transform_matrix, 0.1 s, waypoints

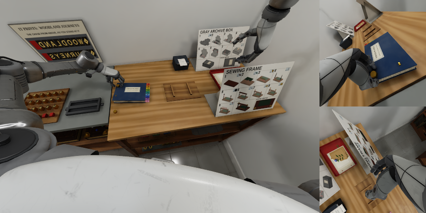R 666 -274 1236, 54 36 -76, -53 -55 -64, 60, tips 12 13 134, 25 88 135, 7 89 136, -11 89 131. L 621 409 935, -2 0 -100, -32 95 1, 32, tips 15 -27 134, 25 -76 136, 6 -75 135, -11 -43 71. Base. Head 9 57. Camera 125 12 1512, 53 9 -84, 16 -99 0
right matrix: 0.655 -0.533 0.536 0.666 -0.749 -0.554 0.363 -0.274 0.103 -0.639 -0.762 1.236; gripper: 0.060; thumb: 0.012 0.013 0.134; index: 0.025 0.088 0.135; middle: 0.007 0.089 0.136; ring: -0.011 0.089 0.131
left matrix: -0.947 -0.319 -0.021 0.621 -0.319 0.948 0.002 0.409 0.019 0.009 -1.000 0.935; gripper: 0.032; thumb: 0.015 -0.027 0.134; index: 0.025 -0.076 0.136; middle: 0.006 -0.075 0.135; ring: -0.011 -0.043 0.071
base: 0.000 0.000 0.000
head: 0.161 1.000

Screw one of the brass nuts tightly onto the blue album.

right matrix: 0.653 -0.528 0.543 0.666 -0.750 -0.551 0.366 -0.274 0.106 -0.646 -0.756 1.236; gripper: 0.059; middle: 0.007 0.088 0.136; ring: -0.011 0.088 0.131
left matrix: -0.823 -0.568 -0.002 0.620 -0.568 0.823 -0.008 0.408 0.006 -0.005 -1.000 0.933; gripper: 0.033; ring: -0.011 -0.044 0.071
base: 0.000 0.000 -0.001
head: 0.153 0.997
